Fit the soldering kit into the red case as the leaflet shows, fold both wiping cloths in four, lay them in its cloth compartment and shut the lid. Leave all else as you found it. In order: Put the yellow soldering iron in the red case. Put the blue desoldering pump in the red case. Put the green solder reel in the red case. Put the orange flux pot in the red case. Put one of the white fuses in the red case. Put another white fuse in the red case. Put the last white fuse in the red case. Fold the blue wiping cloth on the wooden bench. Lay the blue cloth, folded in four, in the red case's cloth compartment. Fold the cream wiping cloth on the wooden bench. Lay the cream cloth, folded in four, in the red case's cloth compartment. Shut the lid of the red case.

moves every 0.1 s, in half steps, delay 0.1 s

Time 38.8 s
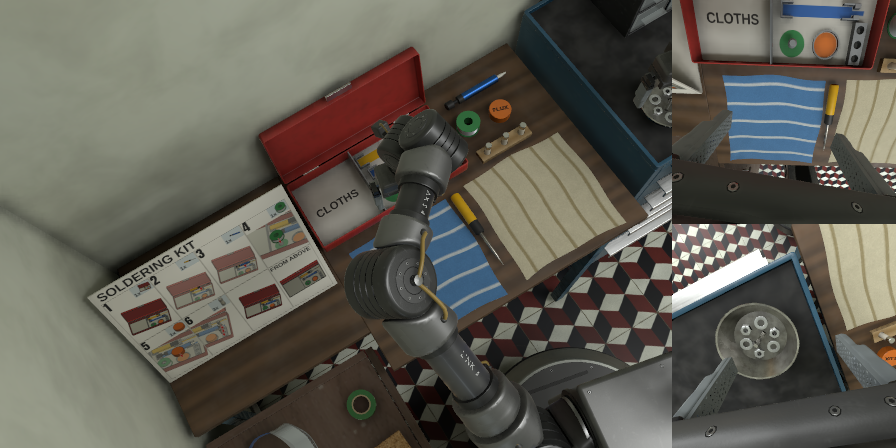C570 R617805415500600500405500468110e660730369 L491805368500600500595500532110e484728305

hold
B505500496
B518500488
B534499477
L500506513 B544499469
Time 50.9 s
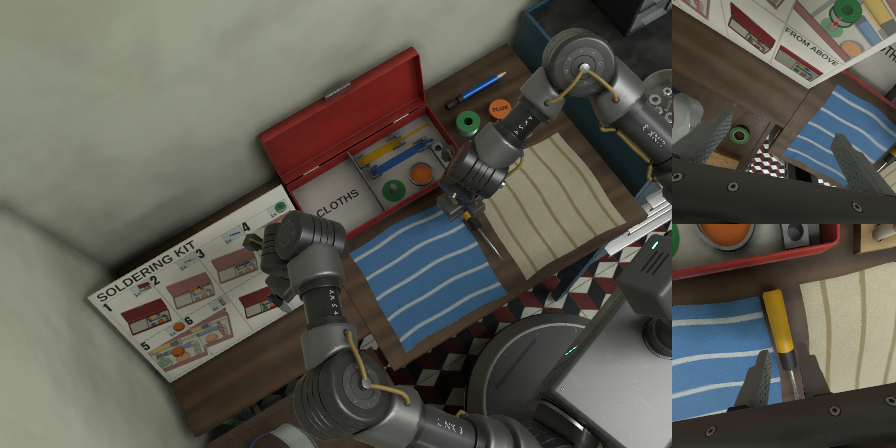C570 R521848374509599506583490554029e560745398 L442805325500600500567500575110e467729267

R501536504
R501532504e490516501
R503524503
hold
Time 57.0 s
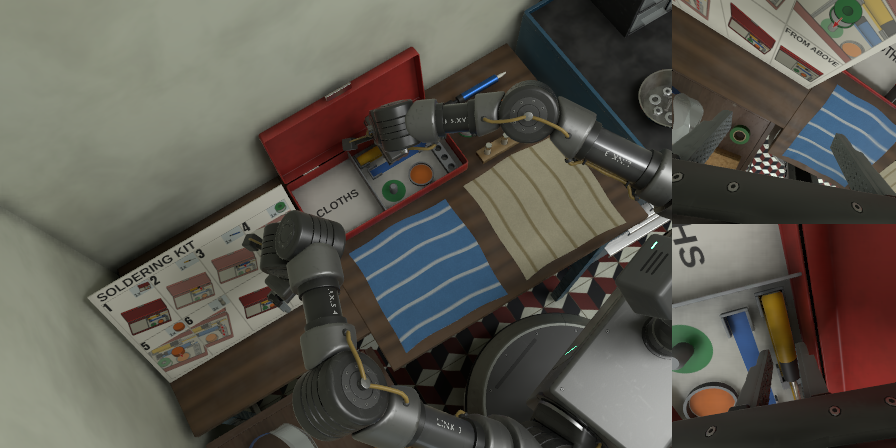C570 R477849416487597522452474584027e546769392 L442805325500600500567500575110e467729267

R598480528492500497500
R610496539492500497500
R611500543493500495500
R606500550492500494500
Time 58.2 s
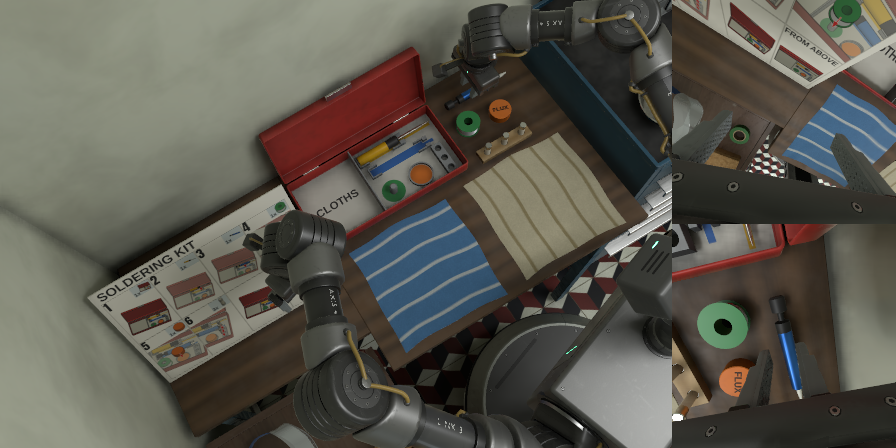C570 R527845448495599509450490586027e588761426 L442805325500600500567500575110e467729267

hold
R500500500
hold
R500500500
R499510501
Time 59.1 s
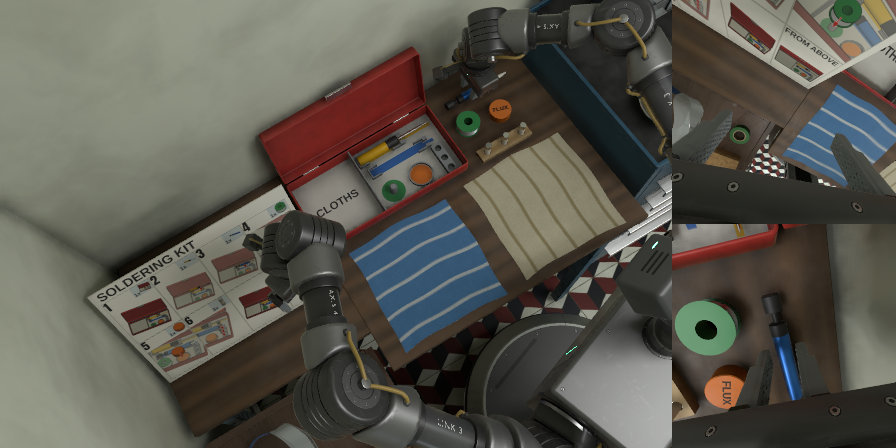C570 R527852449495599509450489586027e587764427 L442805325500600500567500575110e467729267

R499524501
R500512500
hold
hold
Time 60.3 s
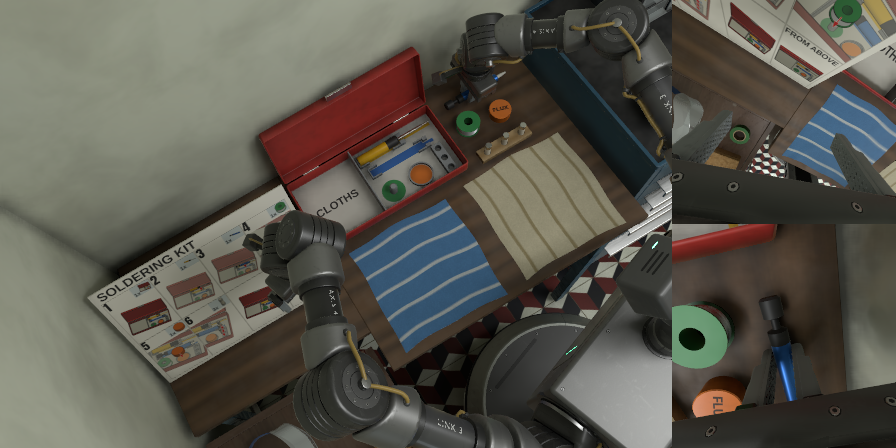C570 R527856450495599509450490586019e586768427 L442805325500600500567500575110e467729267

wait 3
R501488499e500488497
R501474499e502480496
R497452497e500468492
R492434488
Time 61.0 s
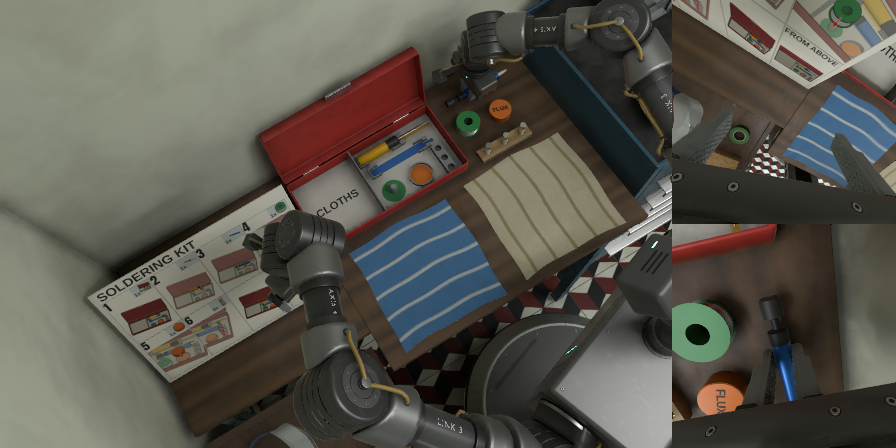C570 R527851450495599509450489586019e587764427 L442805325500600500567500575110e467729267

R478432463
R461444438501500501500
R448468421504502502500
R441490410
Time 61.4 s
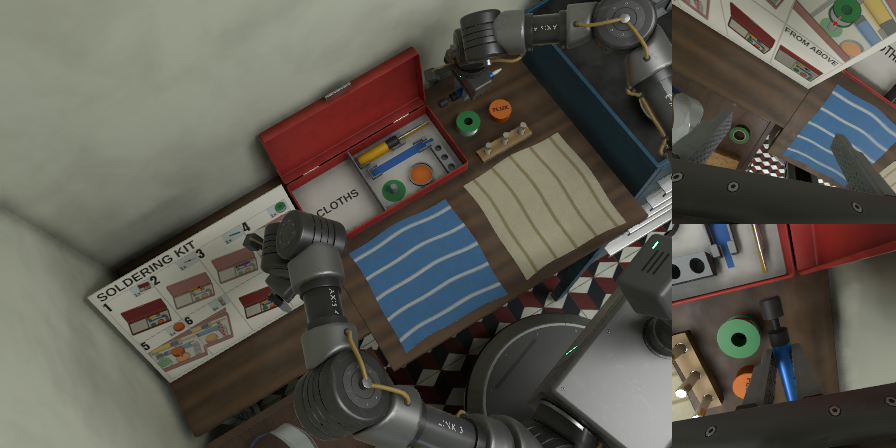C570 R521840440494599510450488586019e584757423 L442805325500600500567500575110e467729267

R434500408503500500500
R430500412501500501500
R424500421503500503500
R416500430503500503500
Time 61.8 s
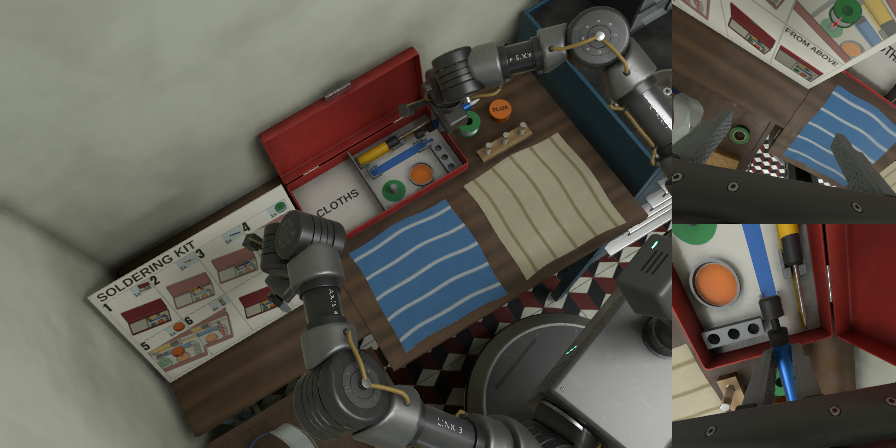C570 R504839420493599512451486586019e568757413 L442805325500600500567500575110e467729267

R407502446504500502500
R403508460503500503500
R424530474503500503500
R454548487
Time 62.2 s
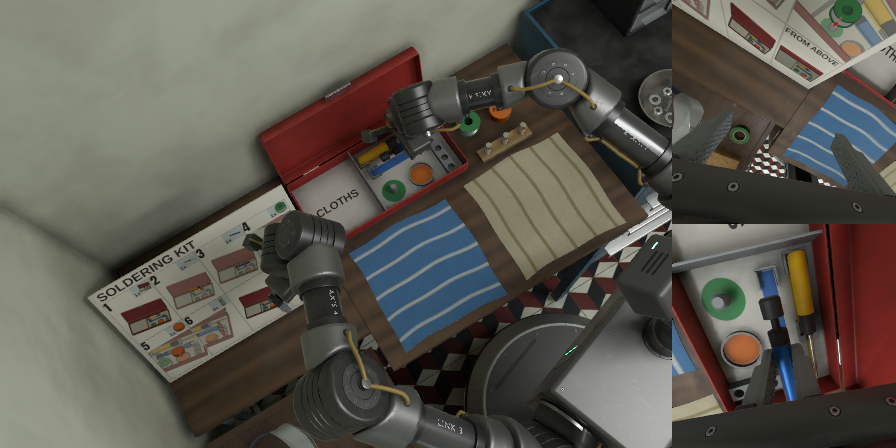C570 R487841410492599514451484586019e554760400 L442805325500600500567500575110e467729267

R479546497
R493530501
R501514501
hold
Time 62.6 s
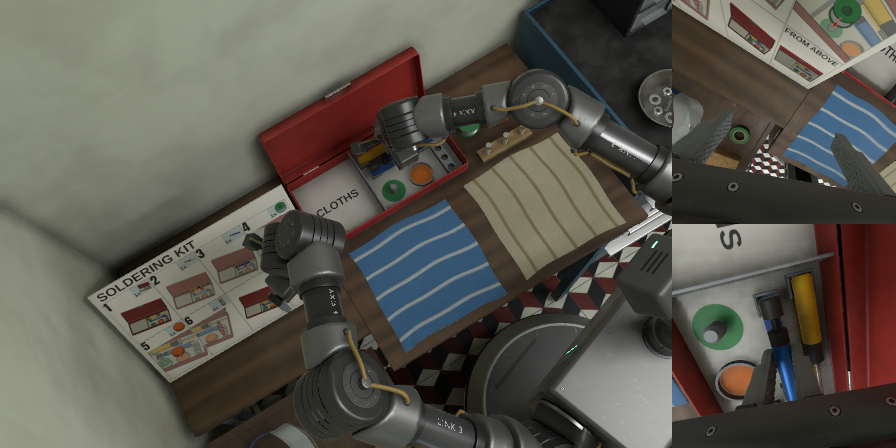C570 R482849410492599515451483585019e548767395 L442805325500600500567500575110e467729267

hold
hold
R500500500
R500504500
R501508499
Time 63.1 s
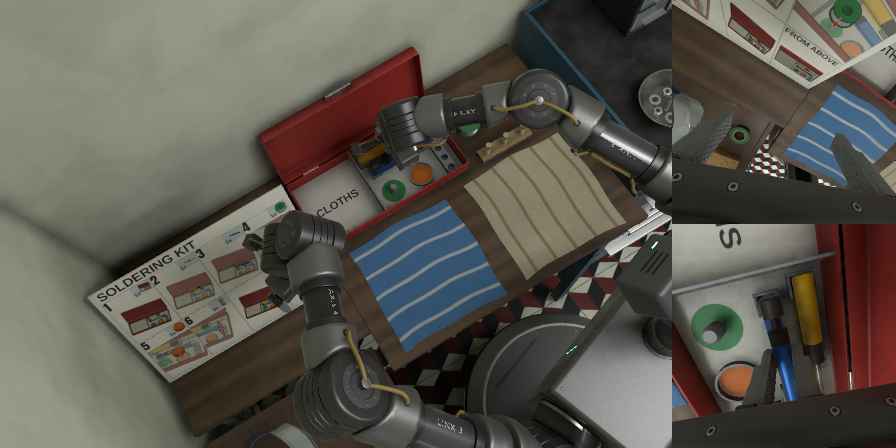C570 R483850410491599515451483585019e548767395 L442805325500600500567500575110e467729267

R501510499
R500512500
R500512500
R500510500
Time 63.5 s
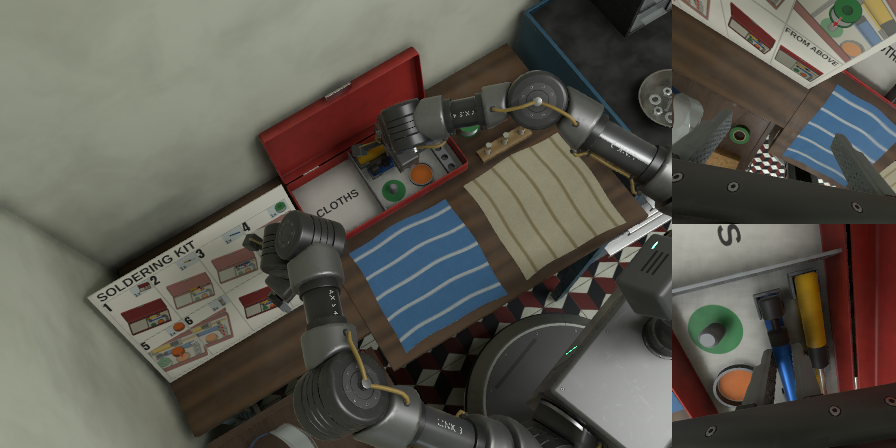C570 R483852410491599515451483585019e548769395 L442805325500600500567500575110e467729267

R500510500
R500510500
R500506500
hold
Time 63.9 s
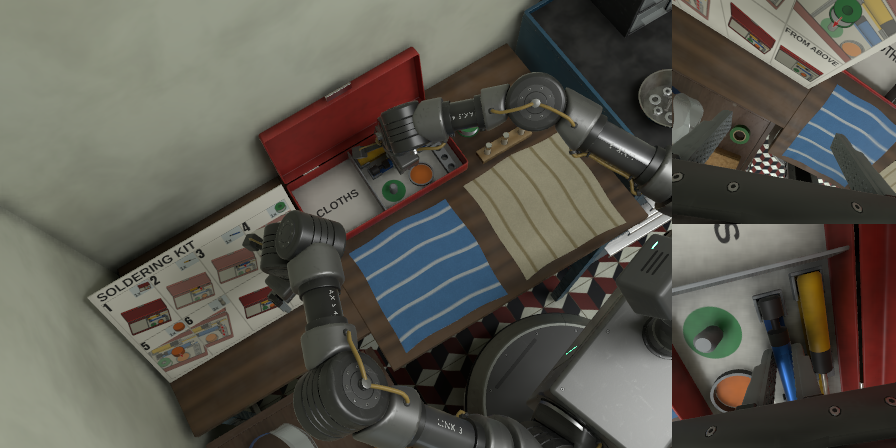C570 R482854410491599515451483585019e548770396 L442805325500600500567500575110e467729267

hold
R501500499500500500510
R501500499500500500506
hold
hold
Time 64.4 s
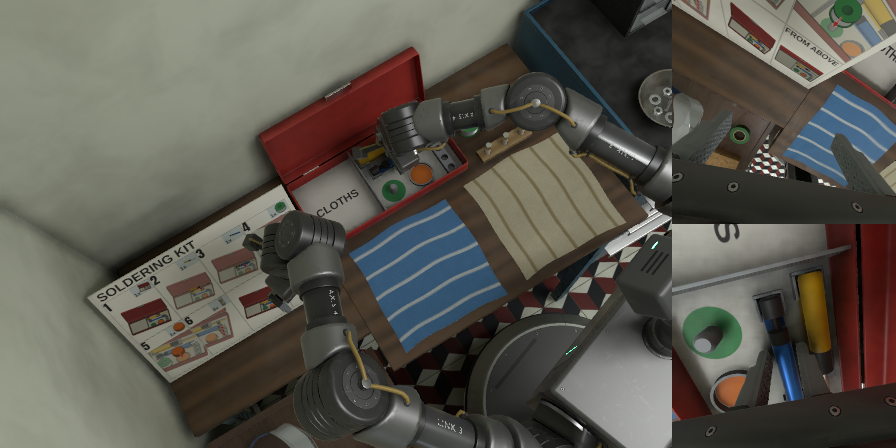C570 R483855410491599515451483585026e548770396 L442805325500600500567500575110e467729267

hold
hold
hold
hold
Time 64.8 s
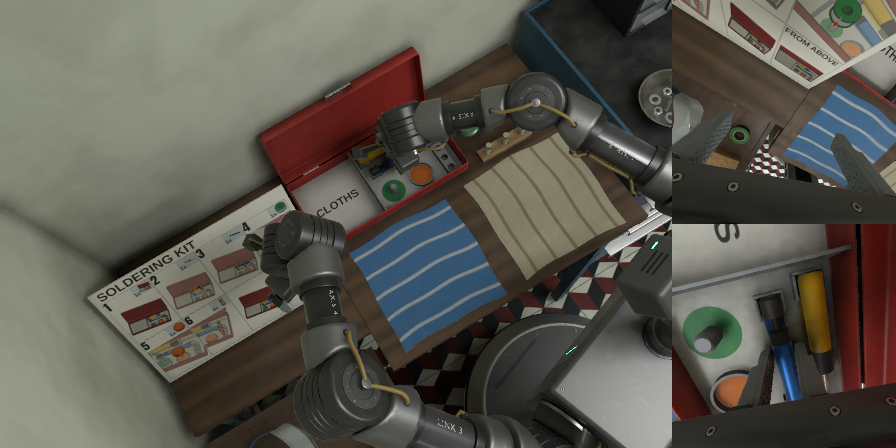C570 R483854410491599515451483585025e548770396 L442805325500600500567500575110e467729267

hold
hold
hold
hold
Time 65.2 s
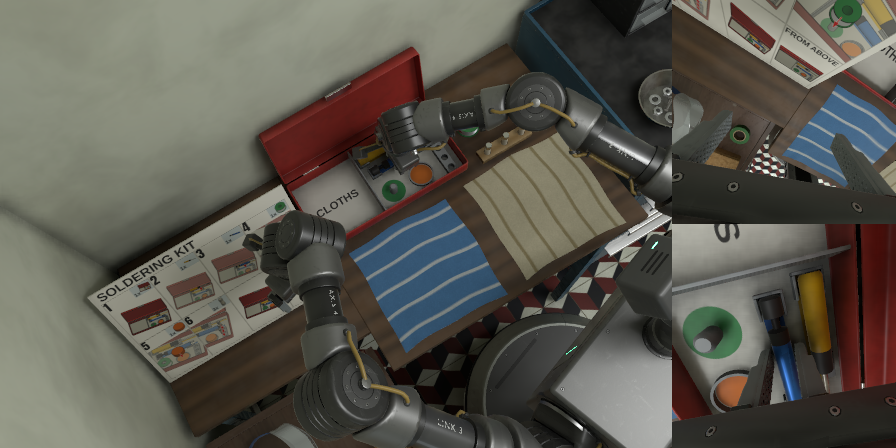C570 R483854410491599515451483585025e548770396 L442805325500600500567500575110e467729267

hold
hold
hold
hold
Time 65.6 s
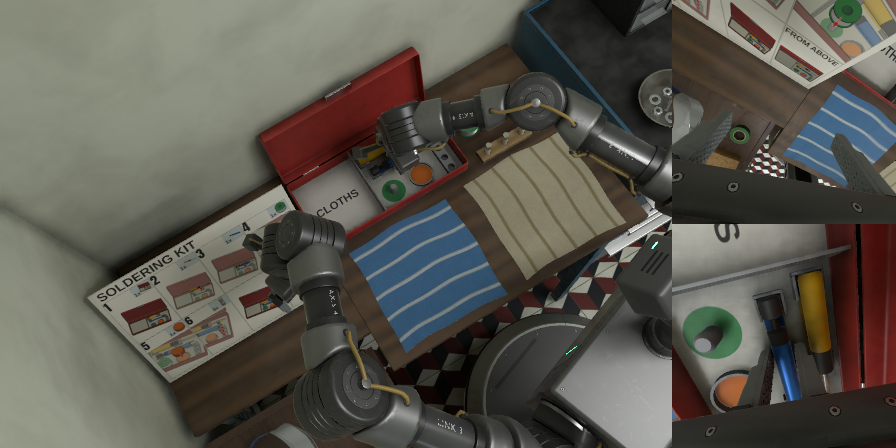C570 R483854410491599515451483585025e548770396 L442805325500600500567500575110e467729267

hold
R501490499
R504478499500502500504
R518460502500508500500
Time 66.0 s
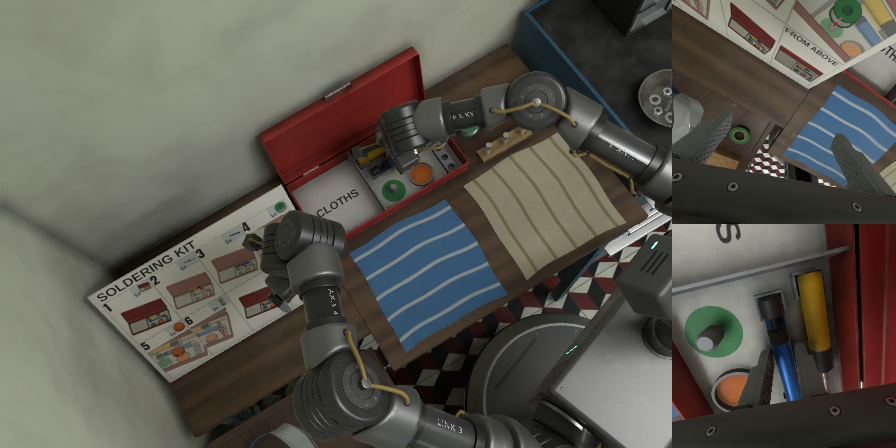C570 R483853409491599515451483585025e548770396 L442805325500600500567500575110e467729267

R535448509497516500513
R561456523492530500500e550454544
R584470537489542499510e566456559
R596484548487550498500e574468565
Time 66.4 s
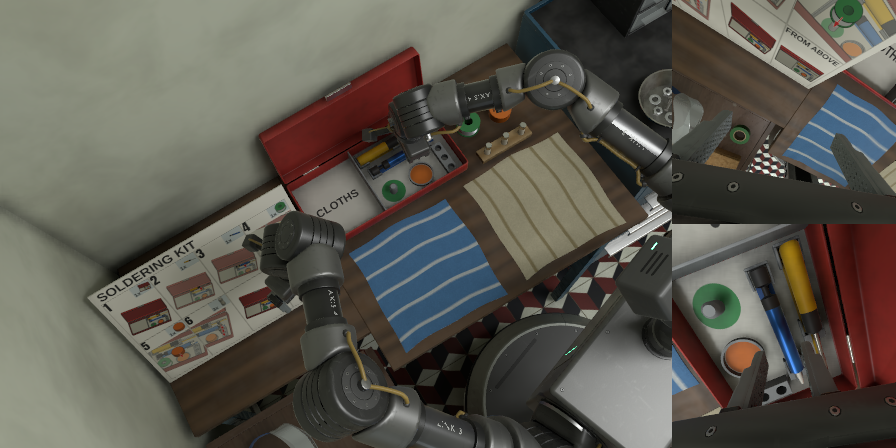C570 R495844414494599512470487595048e559760405 L442805325500600500567500575110e467729267

R596494551487552498510e574482562
R595500549489552497500e579494561
R591502545489548497507e575496554
R580506541490542498500e570498545
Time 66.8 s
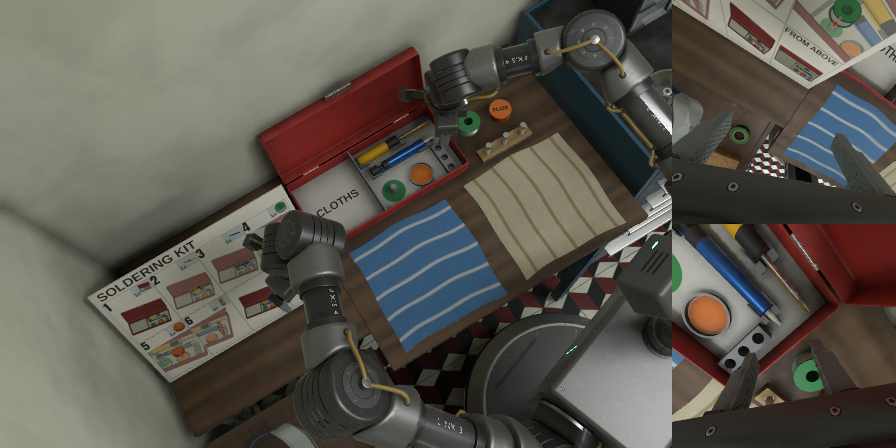C570 R515843424499600504507496600065e575757418 L442805325500600500567500575110e467729267

R567510534492536500500
R544514522494524500500
R522512513496512498500
R508508503499504499500
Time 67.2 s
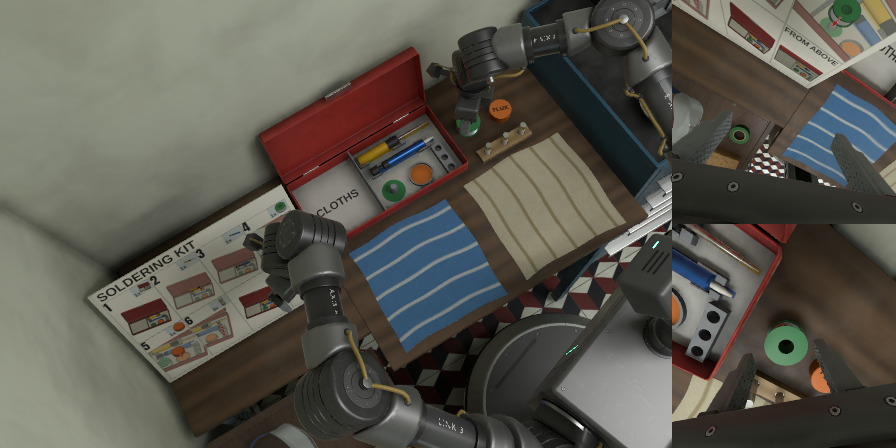C570 R525846430499600500526500597065e584759424 L442805325500600500567500575110e467729267

hold
R499500499
hold
hold
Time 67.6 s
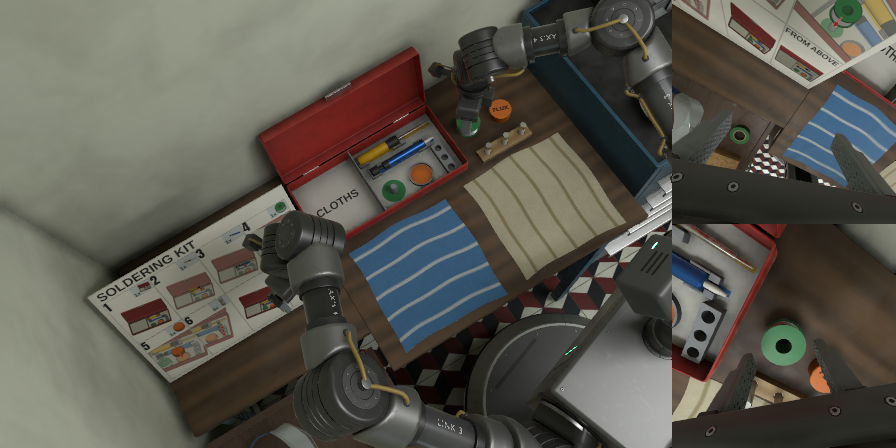C570 R525846430500600500526500596065e584759424 L442805325500600500567500575110e467729267

hold
hold
hold
hold
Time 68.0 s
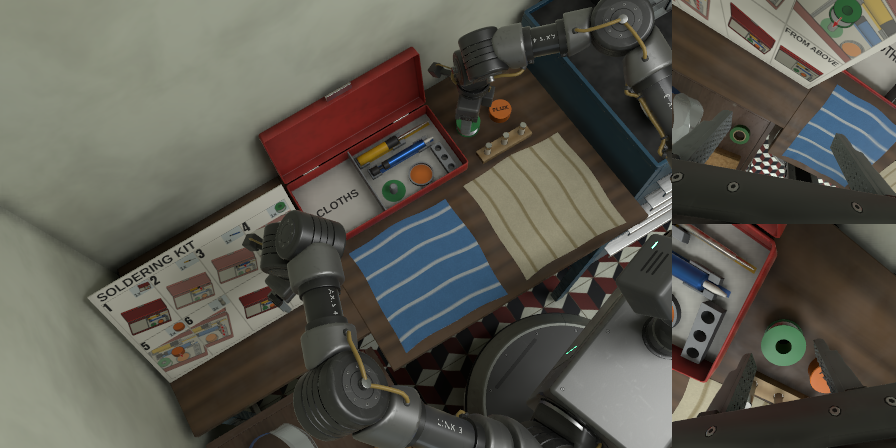C570 R525846430500600500526500597065e584759424 L442805325500600500567500575110e467729267

hold
hold
hold
hold
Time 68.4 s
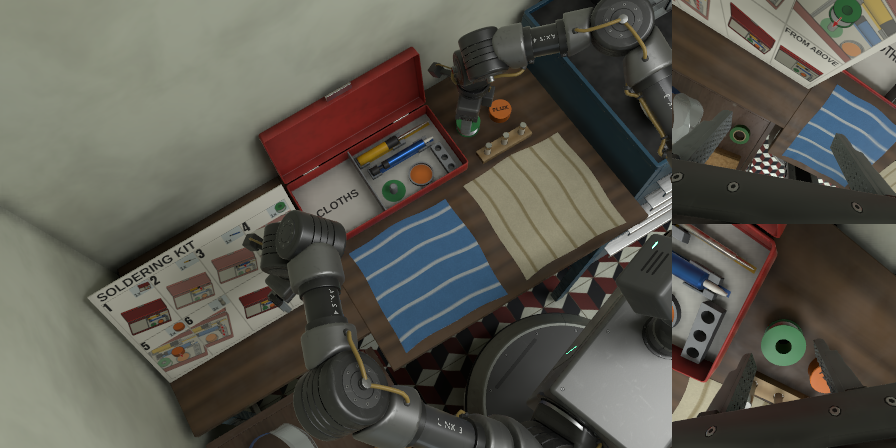C570 R525846430500600500526500597065e584759424 L442805325500600500567500575110e467729267

hold
hold
hold
hold
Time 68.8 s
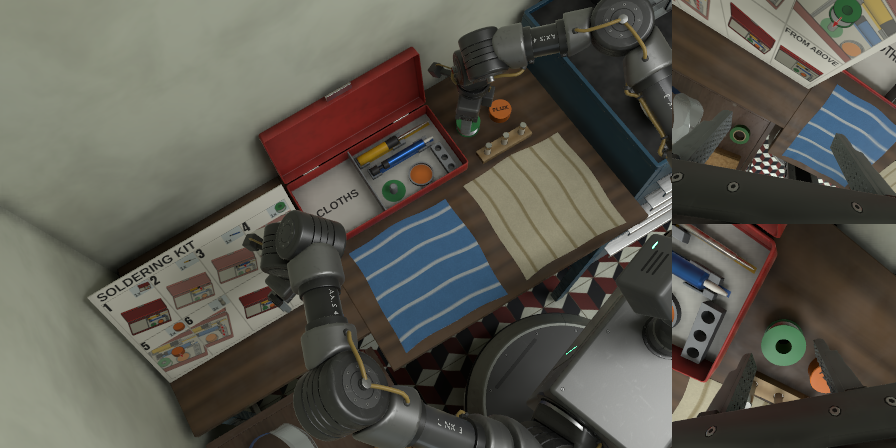C570 R525846430500600500526500597065e584759424 L442805325500600500567500575110e467729267

hold
hold
hold
hold
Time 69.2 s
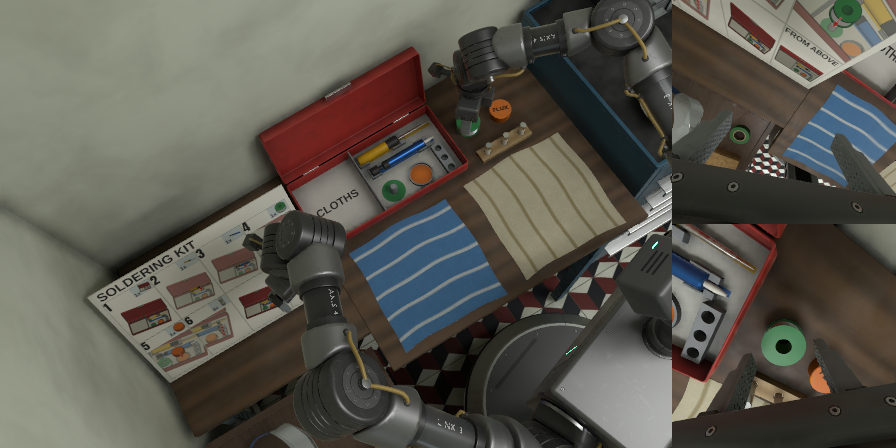C570 R525846430500600500526500597065e584759424 L442805325500600500567500575110e467729267

hold
hold
hold
hold
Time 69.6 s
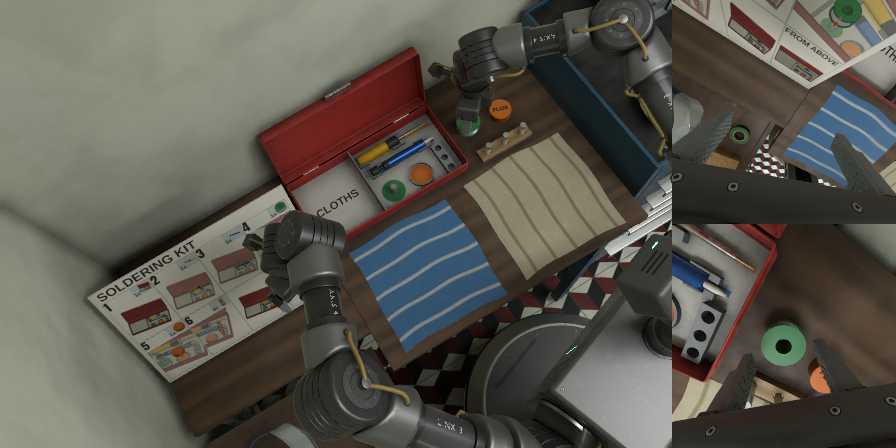C570 R525846430500600500526500597065e584759424 L442805325500600500567500575110e467729267

hold
hold
hold
hold
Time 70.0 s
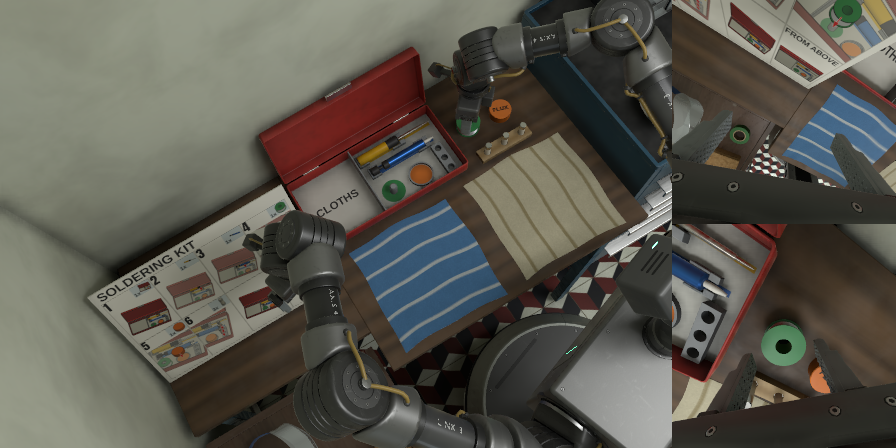C570 R525846430500600500526500597065e584759424 L442805325500600500567500575110e467729267

R501508499
R501518499
R500528500
R501532501
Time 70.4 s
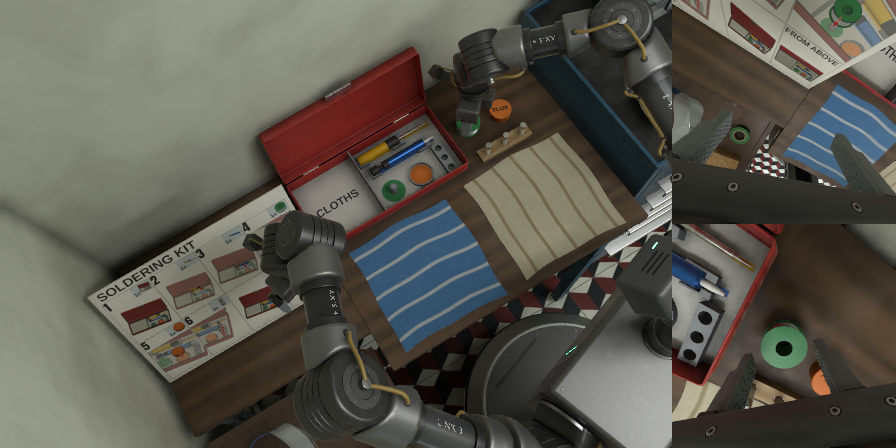C570 R525848429500600500526500597065e584760424 L442805325500600500567500575110e467729267

R501530499
R500520500
R500510500
hold
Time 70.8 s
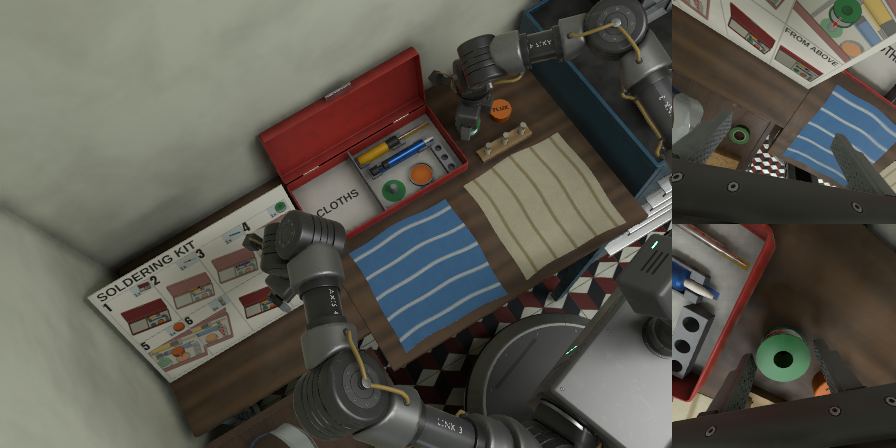C570 R526854430500600500526500597065e584764425 L442805325500600500567500575110e467729267

hold
R500500500500500500482
hold
hold
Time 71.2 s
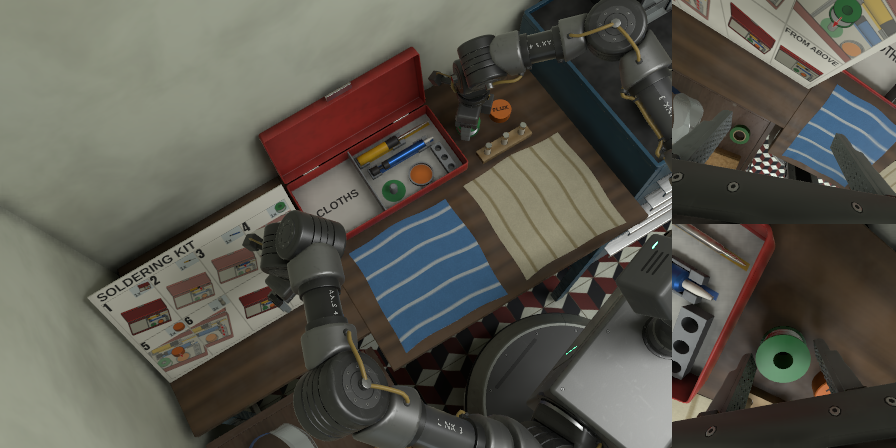C570 R526854430500600500526500597059e584764425 L442805325500600500567500575110e467729267

hold
hold
R500500500500500500494
hold
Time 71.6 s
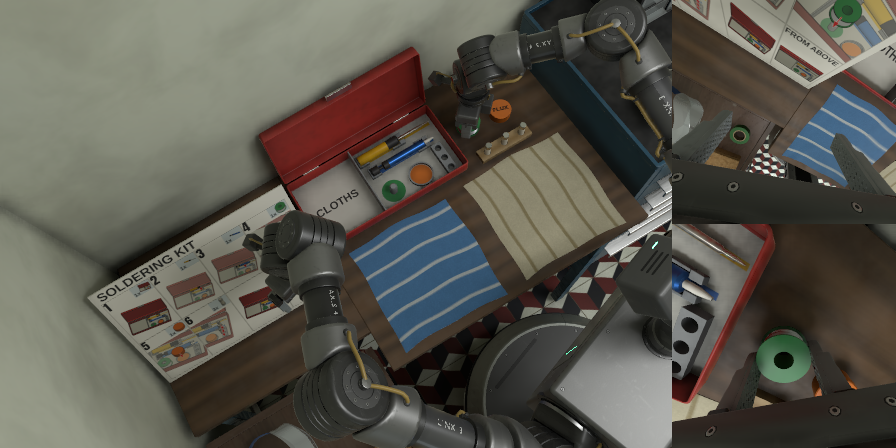C570 R526854430500600500526500597052e583764425 L442805325500600500567500575110e467729267

hold
hold
hold
hold
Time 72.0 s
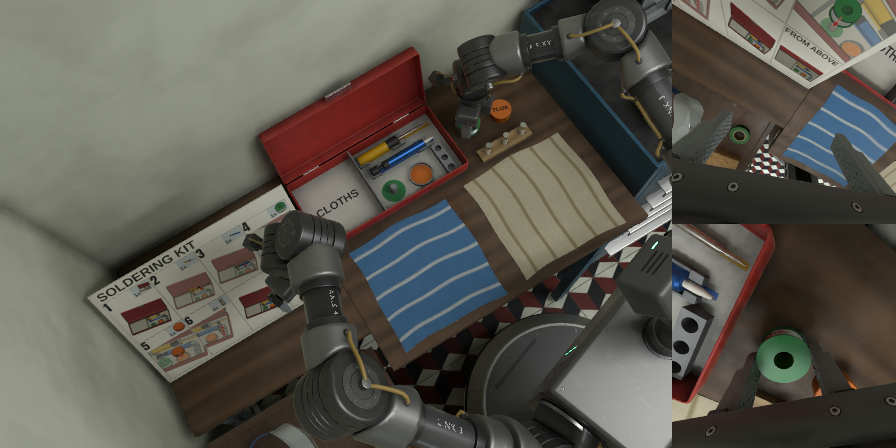C570 R526854430500600500526500597052e583764425 L442805325500600500567500575110e467729267

hold
hold
hold
hold
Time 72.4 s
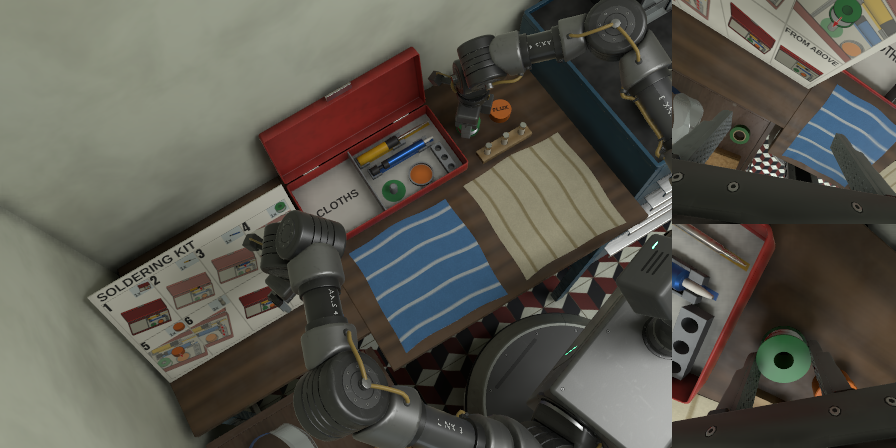C570 R526854430500600500526500597052e583764425 L442805325500600500567500575110e467729267

hold
hold
hold
hold
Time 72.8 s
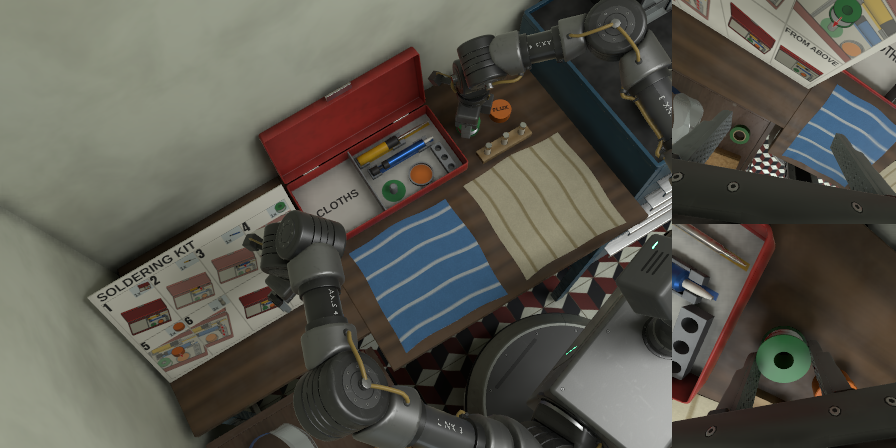C570 R526854430500600500526500597052e583764425 L442805325500600500567500575110e467729267

hold
R500490500
R499476499
R493452493
